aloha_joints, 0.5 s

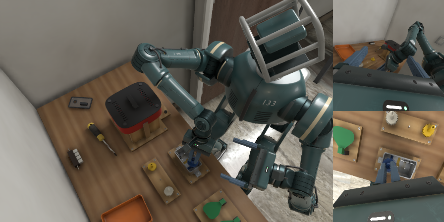R joints 123 27 -111 125 -89 68 84, 390 -59 95, 33 6 -94, 20 -98 1, 12. L joints 40 22 -2 130 -89 75 1, 384 68 294, 25 -97 -7, -95 -26 17, 110. Torso joints 262. Base. Camera 729 133 1090, -38 -35 -85, -63 77 -4
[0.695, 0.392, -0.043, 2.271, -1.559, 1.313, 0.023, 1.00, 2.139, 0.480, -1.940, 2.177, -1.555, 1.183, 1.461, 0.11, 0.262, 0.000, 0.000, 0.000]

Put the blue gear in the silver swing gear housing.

[0.696, 0.392, -0.043, 2.271, -1.559, 1.313, 0.023, 1.00, 2.117, 0.490, -1.954, 2.192, -1.593, 1.161, 1.469, 0.00, 0.262, 0.000, 0.000, 0.000]
